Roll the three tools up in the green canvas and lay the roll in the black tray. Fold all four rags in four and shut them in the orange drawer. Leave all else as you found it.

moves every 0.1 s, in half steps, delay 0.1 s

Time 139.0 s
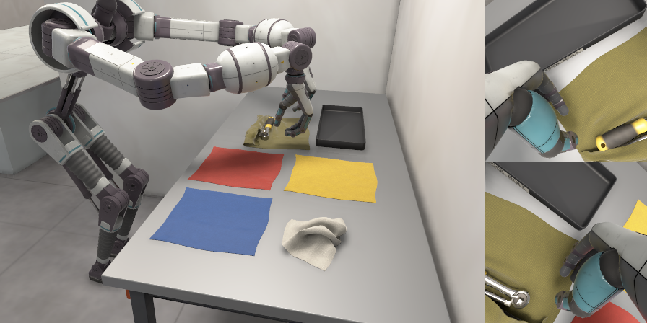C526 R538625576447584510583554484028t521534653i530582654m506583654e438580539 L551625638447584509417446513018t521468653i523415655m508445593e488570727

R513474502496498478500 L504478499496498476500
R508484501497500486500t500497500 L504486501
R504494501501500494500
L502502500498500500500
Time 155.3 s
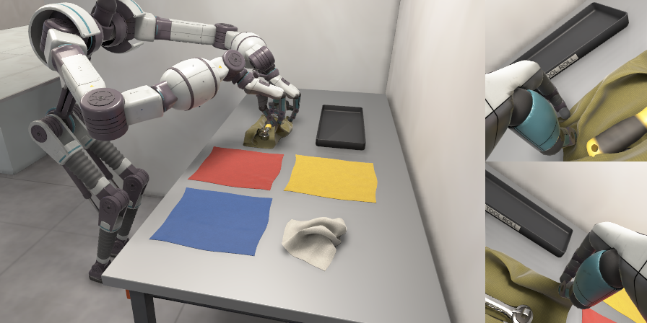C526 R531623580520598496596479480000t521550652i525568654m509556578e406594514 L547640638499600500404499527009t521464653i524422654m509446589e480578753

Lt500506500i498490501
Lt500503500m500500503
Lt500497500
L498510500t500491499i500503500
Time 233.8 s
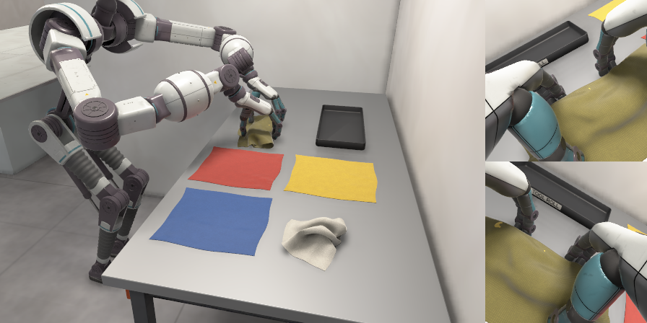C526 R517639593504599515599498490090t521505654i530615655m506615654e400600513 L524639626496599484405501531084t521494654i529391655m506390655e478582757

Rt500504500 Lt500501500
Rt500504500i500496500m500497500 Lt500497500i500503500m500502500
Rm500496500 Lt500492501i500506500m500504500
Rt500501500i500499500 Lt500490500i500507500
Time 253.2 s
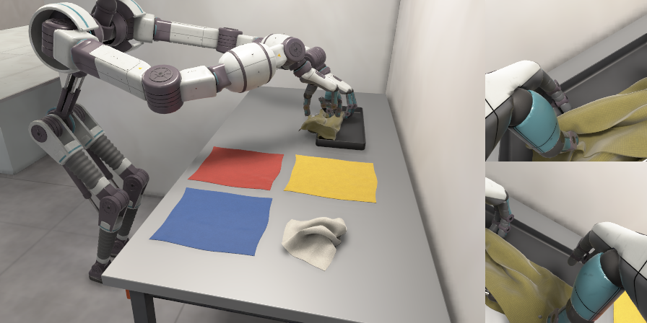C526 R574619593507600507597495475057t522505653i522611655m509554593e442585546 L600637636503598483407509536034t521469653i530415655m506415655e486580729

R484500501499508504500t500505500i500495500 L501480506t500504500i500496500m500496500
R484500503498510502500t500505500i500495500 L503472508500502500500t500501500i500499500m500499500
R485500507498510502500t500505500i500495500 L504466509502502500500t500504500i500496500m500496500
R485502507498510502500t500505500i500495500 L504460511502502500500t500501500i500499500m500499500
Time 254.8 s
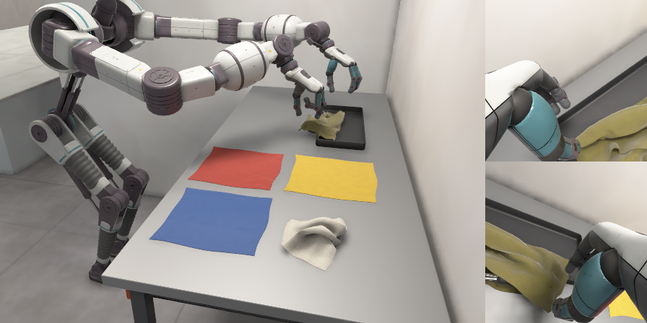C526 R562621596502600503585500448029t521524653i522592654m509554593e441587547 L602613649501598482410509544055t521480653i530404655m506404655e486570737

R489506506498510502500t500504500i500496500m500500499 L500484545498506502500
R489506506498512502500t501512498i502488498m500500496 L500486547498506500500t500501500m500499500
R489506506498512502500t500501500i500499500m499500500 L499486549498506500500e492494534
R489508506498510502500t500500501i500500501m500500502 L499486551498506502500t500501500i500499500m500499500e491492530
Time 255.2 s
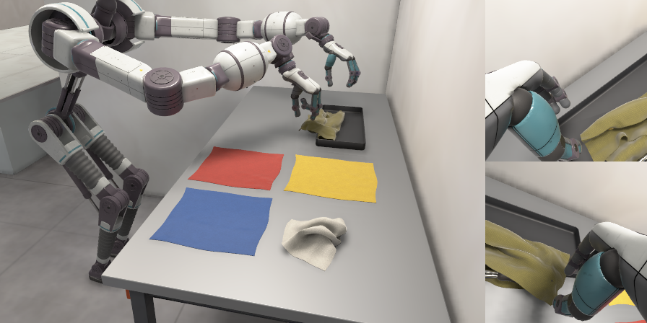C526 R559622597501600502581501441019t522531653i523586654m509554591e442587548 L602609658500598481412509548058t522481653i530403655m506403655e485570743

R489508506498510502500t499500500i500500501m500500502 L498488553498506502500t500501500e491496530
R489506506498510502500t500499500i500501500 L499490551e491500528
R493506505t499500500i500499500 L500496533498502500500e495500519
Rt500499500 L500498512e499500506
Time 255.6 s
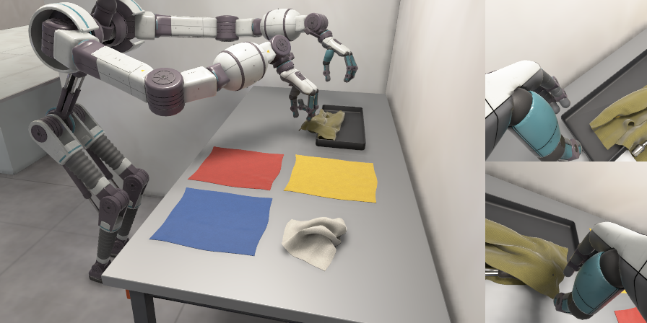C526 R557624598499600501576501435017t522532653i523585655m509554593e442588549 L602607669498598480414509551059t521482653i530402655m506402655e483569749

hold
L500500498
hold
hold
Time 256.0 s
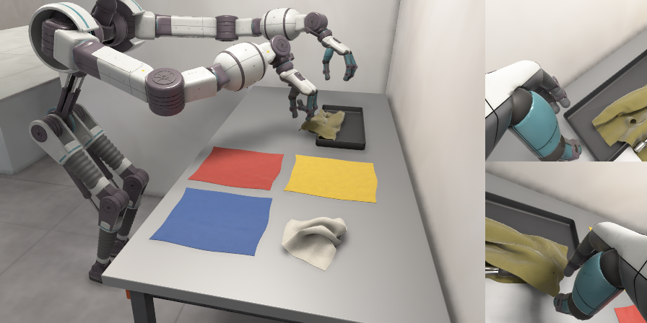C526 R556624598499600501576501435018t521531653i523585655m509554593e443588550 L602606670498598479414509551059t521482653i530402655m506402655e483569750

R500500502 L500500502
hold
hold
hold
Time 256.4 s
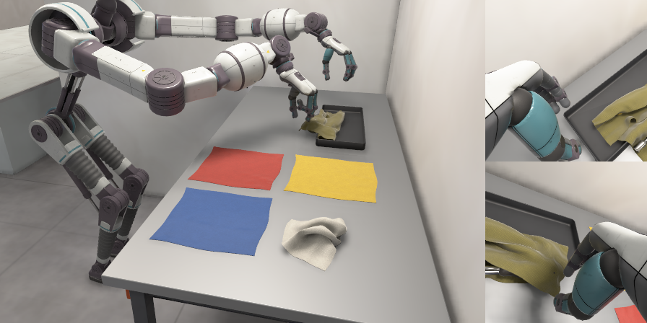C526 R557624599499600501576501435018t521531653i523585655m509554593e443588550 L602606670498598479414509551059t521482653i530402655m506402655e483569750

Lt500501500i499498500m500501500
Lt500508501i498490501m500513494
Lt500519501i495480501m501532476
Lt500525500i493474499m502539454
Lt500522498i494483498m503527449
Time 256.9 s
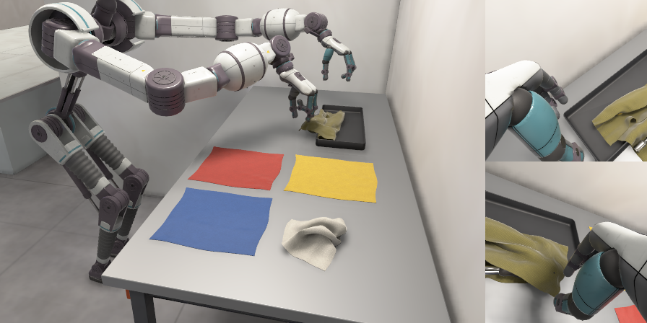C526 R556624599499600501576501435018t521531653i523585655m509554593e443588550 L602606670498598479414509551068t521495655i526386656m506427638e483569750

Lt500514497i496489497
Lm501501487
Lm500500495
Li500499500
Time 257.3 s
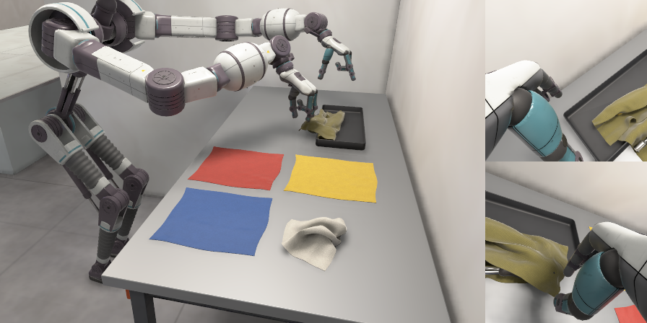C526 R556624599499600501576501435018t521531653i523585655m509554593e443588550 L601606670498598479414509551085t521513652i521371653m509445595e483569750

Lt500495502i500505502
R496500501498498498500 L499502496502506500500t500496501i500504501
R491502504495496493500 L496506489504512499500t500495501i500501500
R489504504494492489500e486502478 L494508481504518499500t500495500i500501500
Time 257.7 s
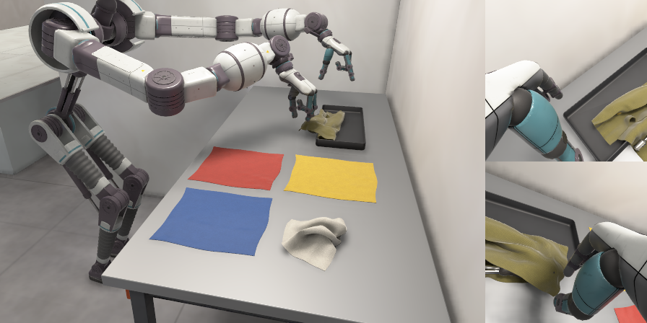C526 R556624599500600500577500436018t521531653i523585655m509554593e442588550 L601607670498598480416509553080t521511653i521375654m508445593e483569750

R487504504494490489500i500501500 L494508479504518499500t500495501i500504501
R489502504494490489500 L494508481504518499500i500508501
R487504504492492489500 L493510483504518499500t500498500i500507500
R489502504492492487500 L493510483504518499500t500495500i500505500
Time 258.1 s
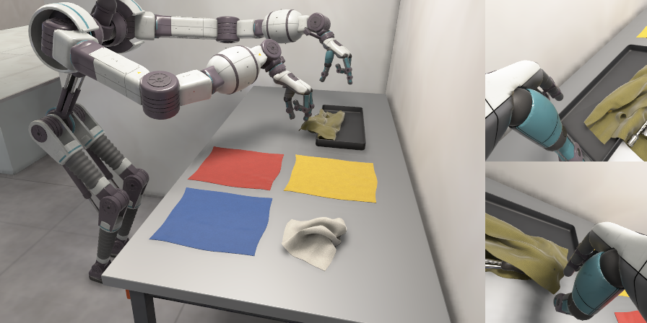C526 R554625599508600495580490441019t521531653i523586655m509554593e439589545 L600609666496599483424508564072t521505654i521381655m508445593e484570745

R489502504492492487500 L493508483504518499500t500494499i500505500
R489504504494490489500 L494508481504518497500t500493499i500506500
R489504504494490489500t500499500 L495508483504516497500t500498499i500506500
R490504502494492489500 L495510483504516499500t500496500i500506500
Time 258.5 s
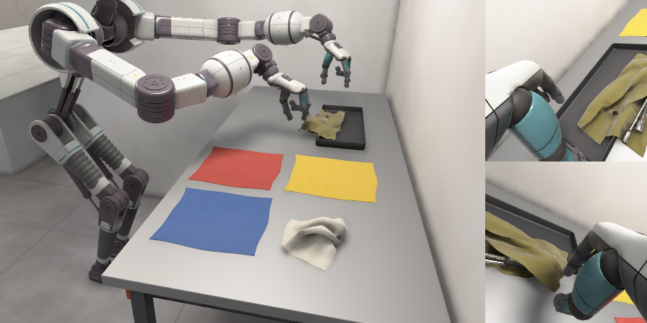C526 R552625600518598490582480447019t521531653i523586655m509554593e436591541 L599611663495599487433507574060t521497653i521388654m508445593e485570740

R492506503492492489500 L495508483504518499500t500495500i500506500
R492506503492490489500 L493508483504518499500t500491500i500506500
R492506503492490487500 L493510483504518499500t500495500i500506500
R494504501494492487500e487502484 L492510481504518499500t500495500i500506500
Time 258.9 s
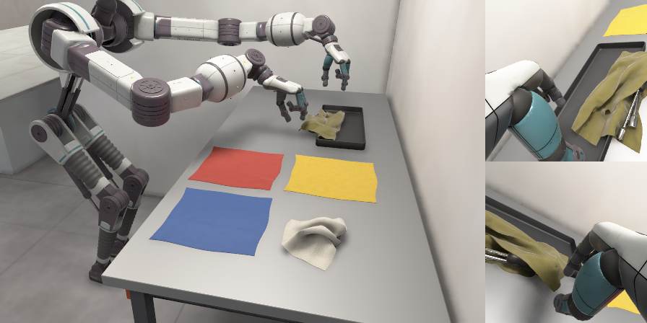C526 R551626601526596486584470454019t521530653i523586655m509554593e433593538 L597612659494599490442505582050t521491653i521395654m508445593e487571735

R496506501494492489500 L495508483504518499500t500495500i500505500
R498504500494492489500 L495508483504514499500t500496500i500505500
R498506500496492487500 L495510483502512498500t500496500i500504500
R498506500496492487500 L493512483502512498500t500496500i500504500
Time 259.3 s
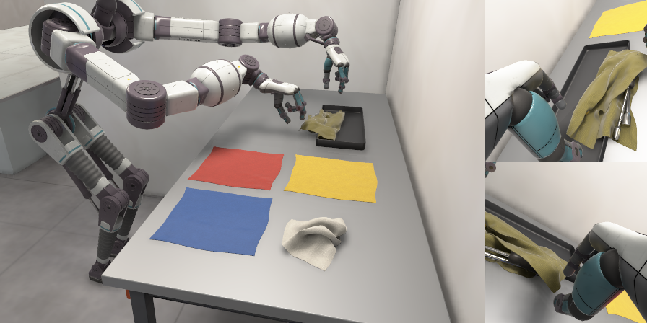C526 R550627601535592483583461460019t521530653i523586655m509554593e430594535 L596614656494600493452503588042t521486653i522402654m508445593e488571728

R496508501496492487500 L493512485502512498500t500496500i500503500
R496506501496494487500 L493510485502510498500t500496500i500503500
R498508500495494485500 L493510485502510500500t500496500
R498506500495492485500 L493510483502512500500t500496500i500502500
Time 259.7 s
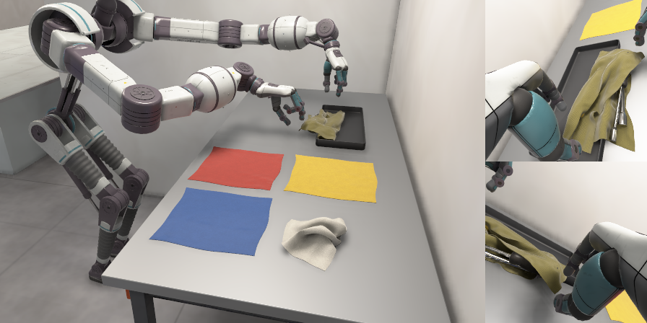C526 R550628601545588482581452466019t521530653i523586655m509554593e427596533 L595617652495600494460503591035t521481653i522405655m508445593e488572725

R498508500497492486500e483506487 L493510483502512498500t500499500
R498508498497492486500 L493510485502510498500t501490499i501511499m500501498
R498508500496492487500 L493510485502510498500t500499500i500502500m500500501
R498510500496494487500 L493510485502510498500t500497500i500501500m500500501
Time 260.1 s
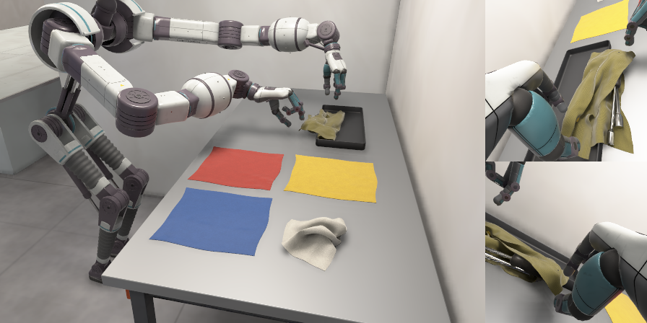C526 R550629601555582483577443472019t521530653i523586655m509554593e424598530 L593619649496600496467503594025t522475653i522412654m508446592e488572721

R498508500495494485500 L493510483502512498500t500498500i500502500m500500501
R498508500495492485500 L493510485502512498500t500501500i500499500
R498508498496492487500 L493512485502510500500t500498500i500502500
R500508498497492486500 L493512485504510499500t500497500i500503500
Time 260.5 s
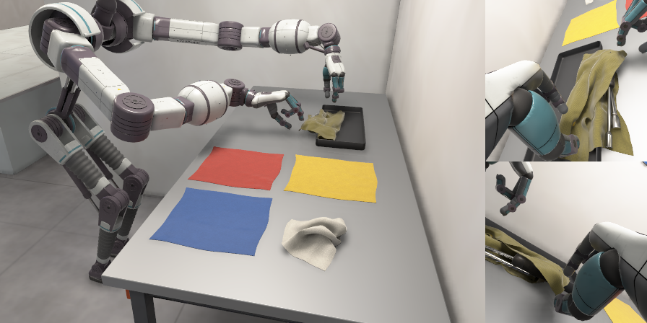C526 R550630601563575483572434478019t521530653i523586655m509554593e420601529 L592621646498600497475502597025t522474653i522411654m509446593e488573717

R500510500496494487500e486510492 L493510483504512497500t500489498i501510498m500500497
R500510498495494485500e489510494 L493512485502512498500t500499500i500500501m500500501
R500508500495492485500 L493512485502512498500t500501500i500499500m500500501
R500510498496492487500 L493512485502510498500t501495499i501506499m500500499
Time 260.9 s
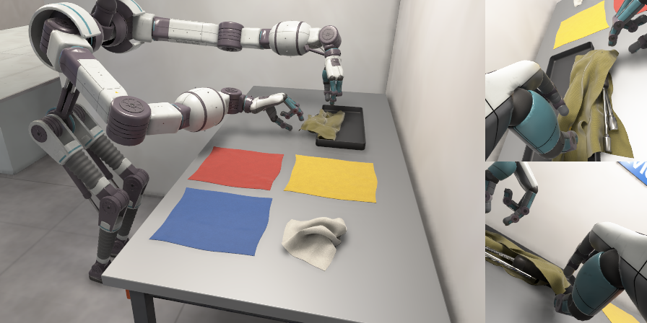C526 R550632601571568484566427484020t521530653i523586655m509554593e418603527 L591623643499600499483501599018t522469652i523415654m509446592e488573713

R500508498496492487500 L493510485502510498500t500500501i500502500m500500501
R500506500498494490500 L494508491502508500500t500499500i500501500m500500501
Lt500491498i501509498m500500498
R500500500500500498500 Lt500501500i500498500m500499500
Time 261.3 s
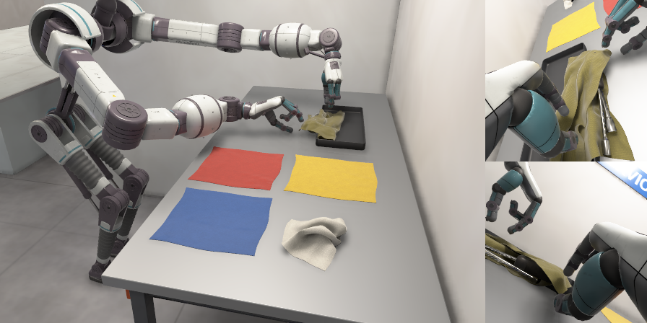C526 R550633601577562486561422489020t521530653i523586655m509554593e415606526 L589625640500600500490500599016t522468653i523417654m509446593e488573709

R500500500
Lt499505502m500500502
Li499498501
L500500498
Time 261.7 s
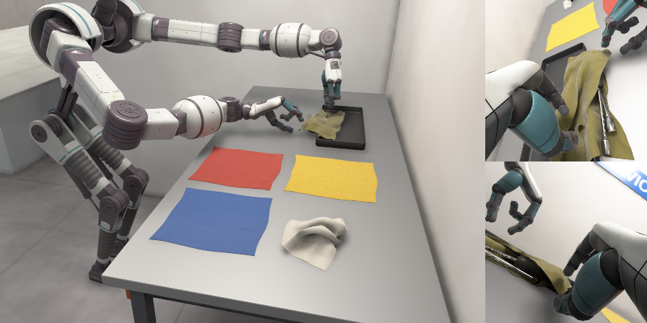C526 R551633601577562485561421489020t521530653i523586655m509554593e415606526 L589625641500600500490500599017t521468653i523416654m509446593e488573709

R502500498 L499498496
hold
hold
hold
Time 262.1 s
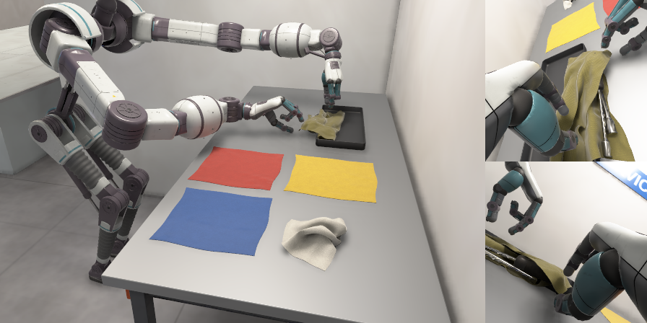C526 R551633601577562485561421489020t521530653i523586655m509554593e415606526 L589625640500600500490500599017t521468654i523415655m509446593e488573708

R502500498500502498500t500498500i499502500 L500506500500502500500
R503500495500506498500 L500510500500506500500
R503502495500506498500t500497501i499503500 L500514498500508500500
R506502497500506498500 L500512498500508500500
R506504497500506498500t500496500i499503500 L499512496500508500500
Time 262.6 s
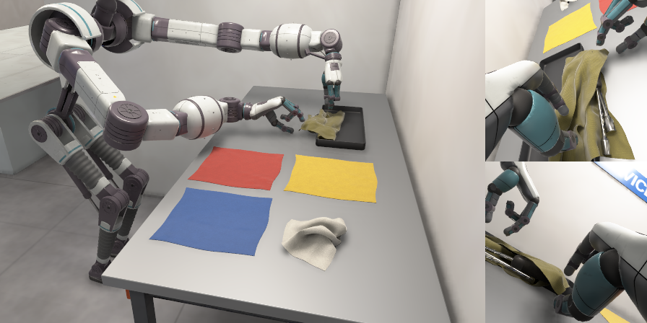C526 R551633600578561483559421487023t521528653i522588655m509554593e415607527 L589627640500600500493500600017t521468654i523415655m509446593e488573706

R506502499500506498500t500500499i500501500 L502510498500508500500
R506502497500506498500t500497500i499503500 L502510498500508500500
R508502497500506498500i500503500 L500510498502506500500
R508502497500504498500e510498508 L498510498502506500500e493480448
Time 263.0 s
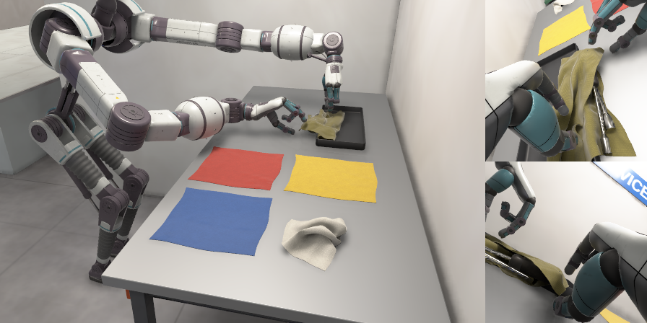C526 R552633599578560480558420485026t521526653i522590655m509554593e417609529 L589629640500600499499501600017t521468654i523415655m509446593e488570697

R510500498i500500499 L498508502e491476441
R512500498t501497500i500501500 L498504498e496490468
R514500497t501499500 L498508500e504510509
R516500497t500497500 L500512502e502510512
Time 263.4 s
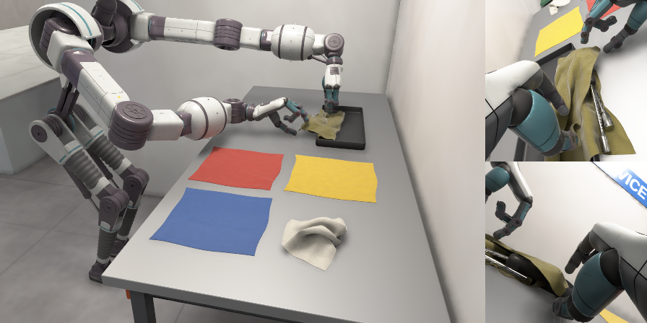C526 R554633598578559478557419484029t521524653i522592654m509554593e418608531 L589630639500600500502500600017t521468654i523415655m509446593e486567688

R516500497 L500512502e501504492
R515500495t500496500i500501500 L500510498e497498486
R515500495 L500508498
R515500495 L500510500e503512516
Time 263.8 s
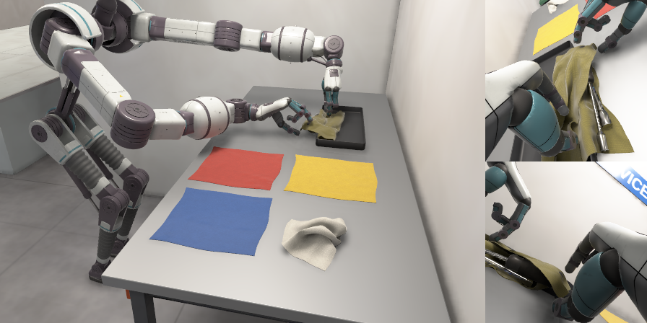C526 R557633598578559478557419484030t521523653i522594655m509554593e419608532 L589633640500600500502500600017t521468654i523415655m509446593e486568688

R514502497t500496500 L500510502500502500500e504518532
R512502500 L499510504e503516530
R510500500 L500506500
R508500499
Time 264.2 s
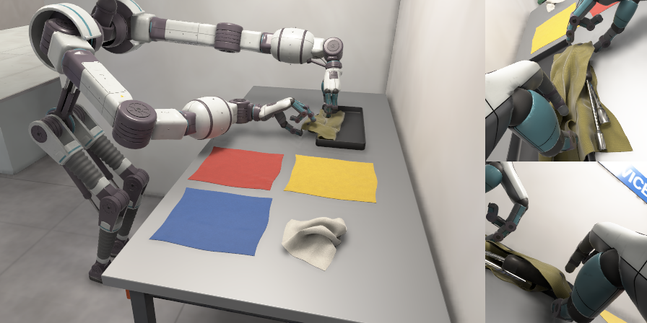C526 R560633597578559478557419484032t521522653i522595655m509554593e421608532 L589635640500600500502500600017t521468654i523415655m509446593e487571693

Rt500500501i500499500 Le491488461
R504502499t500501500
R502500500i500498500
R500496500t500502500i500497500 Le497496492
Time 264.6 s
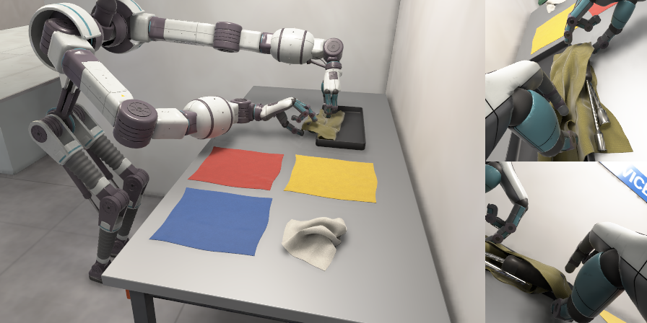C526 R561633597578559478557419484032t522522653i522594655m509554593e421608533 L589635639500600500502500600017t521468654i523415655m509446593e486569687

R498494502t500506499i500493499m500500498 L500502502e496494491
R498492502t500513498i501487498m500500496 Le497496496
R496492501t499500500i500499500m500500501 L500500498e498498500
R496490503t500497501i500502501 Le498498500
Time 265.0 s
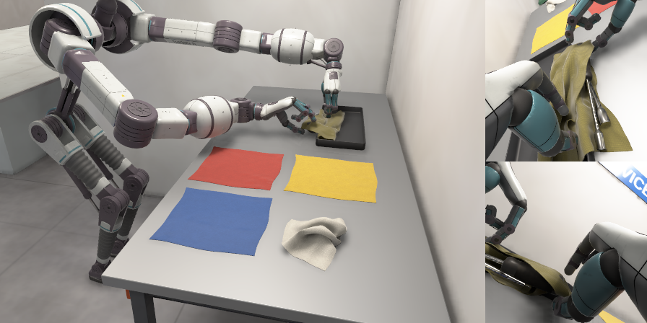C526 R561632597578559478557419484022t522528652i522586654m509554590e421608533 L589635640500600499502501600017t521468654i523415655m509446593e486569687

R494490503t500497501 Le498500500
R492490503t500502500i500498500m500501500 Le498500500
R492492501t500502500i500499500m500501500 Le498500500
R494494501 Le498500500
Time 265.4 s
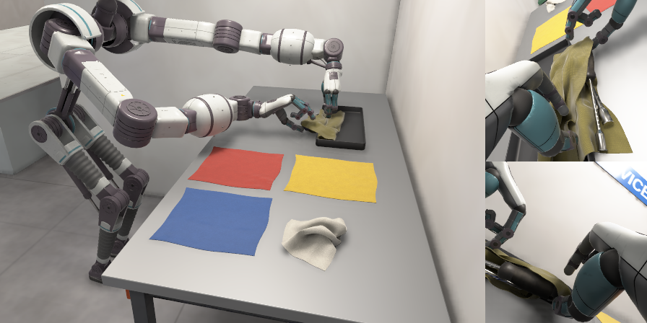C526 R560630598578559478557419484024t521527653i522588655m509554593e421607532 L589635639500600500502500600017t521468654i523415655m509446593e486569687

Ri500501500m500500501 Le498500500
R500500500 Le498500500
Le498500500
Le498500500
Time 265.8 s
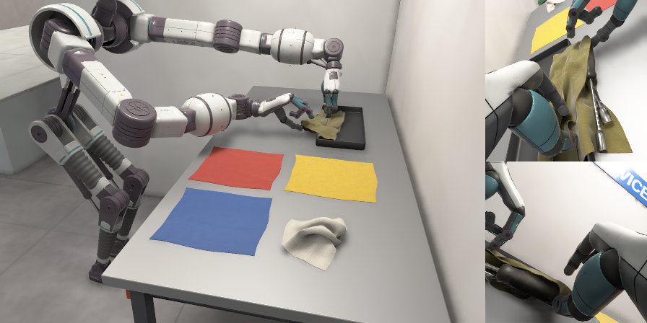C526 R559629598578559478557419484023t521527653i523588655m509554593e421607532 L589635639500600500502500600017t521468654i523415655m509446593e486569687

Le498500500
Le498500500
Le498500500
Le498500500
